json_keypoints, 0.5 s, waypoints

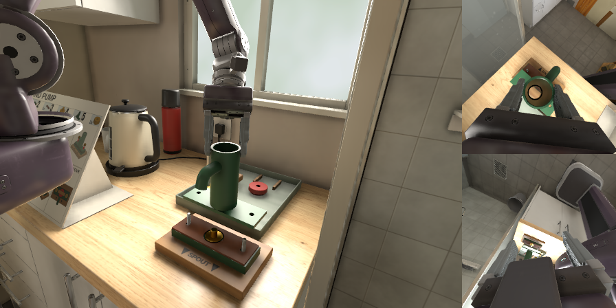R 343 -111 324, 3 43 -90, -80 -53 -28, 94. L 259 421 219, 29 -45 -84, -85 -53 0, 57. Base. Camera 493 44 375, -47 81 -35, 85 52 6
{"right": {"points": [339.4, -162.5, 431.7, 388.5, -80.4, 339.5, 297.2, -140.7, 307.6]}, "left": {"points": [225.1, 475.3, 320.0, 226.7, 400.6, 218.5, 292.1, 441.1, 218.9]}, "base": [0.0, 0.0, 0.000]}

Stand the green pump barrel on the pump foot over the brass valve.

{"right": {"points": [338.9, -163.0, 431.7, 388.0, -81.0, 339.5, 296.6, -141.3, 307.6]}, "left": {"points": [230.4, 443.1, 317.2, 237.7, 367.7, 218.3, 294.3, 403.5, 217.9]}}
